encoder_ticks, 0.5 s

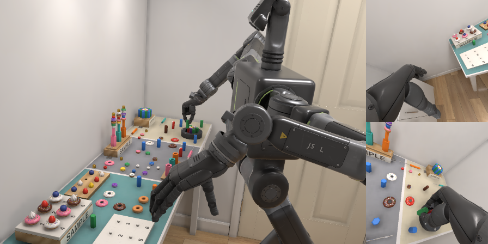R joints 49 122 -100 113 28 -21 93, 156 -641 923, -1 0 -100, 69 -73 -1, 4, tips 15 33 124, 16 59 126, 7 45 63, -10 42 56, -22 42 51. L joints 94 116 -79 133 87 -67 19, 276 439 1113, 0 0 -100, -100 0 0, 96, tips 15 12 123, 21 -106 124, 4 -106 125, -13 -107 122, -28 -104 102. Torso joints 367. Base. Camera 353 1010 1503, -10 -94 -33, -99 8 7
2611,3436,906,3335,2367,1806,3105,4,15,33,124,16,59,126,7,45,63,-10,42,56,-22,42,51,3122,3363,1144,3561,3035,1290,2269,96,15,12,123,21,-106,124,4,-106,125,-13,-107,122,-28,-104,102,367,0,0,2048

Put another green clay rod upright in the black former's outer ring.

2563,3381,829,3049,2414,2068,3076,0,16,42,122,17,50,123,7,45,63,-10,43,56,-21,41,51,3122,3363,1144,3561,3035,1290,2269,96,15,12,123,21,-106,124,4,-106,125,-13,-107,122,-28,-104,102,367,0,0,2048
